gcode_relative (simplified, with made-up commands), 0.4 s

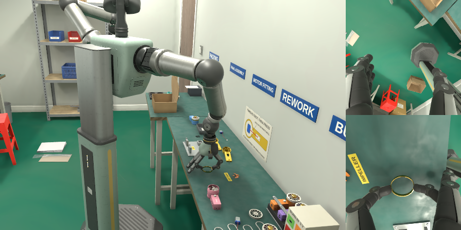R 193 -481 18, 0 -1 -100, -74 67 -1, 43, tips 0 -33 130, 23 89 140, 0 28 131, -23 90 139. L 314 463 376, 0 0 -100, 0 -100 0, 126, tips 0 76 145, 23 -74 147, 0 -74 147, -23 -74 147. Base. Camera -759 -1164 727, 67 65 -35, 71 -71 4

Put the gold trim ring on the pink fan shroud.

T1 G91 G1 X-55.5 Y-56.3 Z33.9 A0.0 B0.0 C0.4 S28.3
T1 M100 (index) 0.0 -1.0 0.1
T2 G91 G1 X-0.5 Y0.1 Z0.1
